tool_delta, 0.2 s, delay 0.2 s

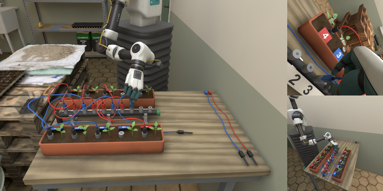R -47 474 703, -33 94 -9, 13 -5 -99, 7, tips 16 31 124, 16 62 126, 6 44 66, -10 42 59, -22 41 53. Base. Camera 586, 1 53 85, 100 -1 0

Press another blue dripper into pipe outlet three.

R495500492504538492499t500500500i500500500m500500507r500497504l501499505 B500500500
